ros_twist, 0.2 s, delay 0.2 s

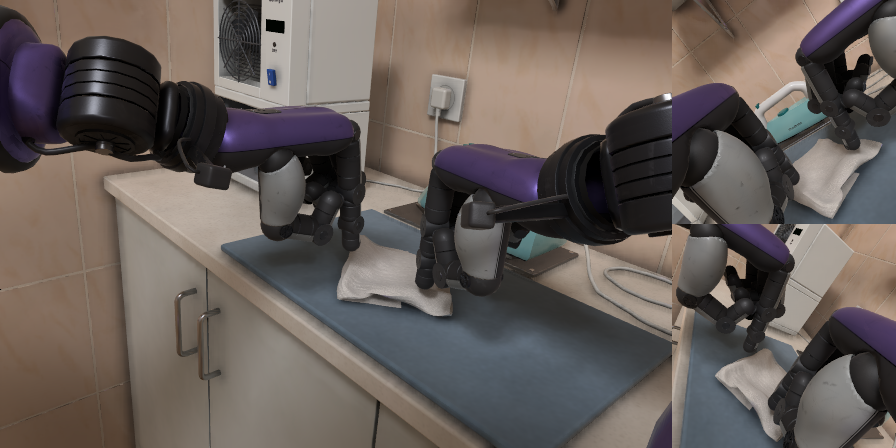R 790 -342 904, 35 21 -91, 88 26 40, 0, tips 37 77 141, 30 82 217, 11 76 130, -17 70 116, -39 68 105. L 840 -234 922, 31 -37 -88, -65 58 -48, 0, tips 36 -77 140, 30 -84 218, 11 -76 130, -18 -70 116, -39 -68 105. Camera 169 -255 1204, 93 5 -37, 8 -99 7

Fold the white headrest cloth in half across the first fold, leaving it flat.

right_twist: {linear: {x: 0.002, y: -0.003, z: -0.035}, angular: {x: 0.00, y: 0.00, z: 0.00}}
right_gripper: {position: 0.000}
right_thumb: {thumb_x: 0.000, thumb_y: 0.000, thumb_z: 0.000}
right_index: {index_x: 0.000, index_y: 0.000, index_z: 0.000}
right_middle: {middle_x: 0.000, middle_y: 0.000, middle_z: 0.000}
right_ring: {ring_x: 0.000, ring_y: 0.000, ring_z: 0.000}
right_little: {little_x: 0.000, little_y: 0.000, little_z: 0.000}
left_twist: {linear: {x: 0.000, y: 0.000, z: 0.000}, angular: {x: 0.00, y: 0.00, z: 0.00}}
left_gripper: {position: 0.000}
left_thumb: {thumb_x: 0.000, thumb_y: 0.000, thumb_z: 0.000}
left_index: {index_x: 0.000, index_y: 0.000, index_z: 0.000}
left_middle: {middle_x: 0.000, middle_y: 0.000, middle_z: 0.000}
left_ring: {ring_x: 0.000, ring_y: 0.000, ring_z: 0.000}
left_little: {little_x: 0.000, little_y: 0.000, little_z: 0.000}
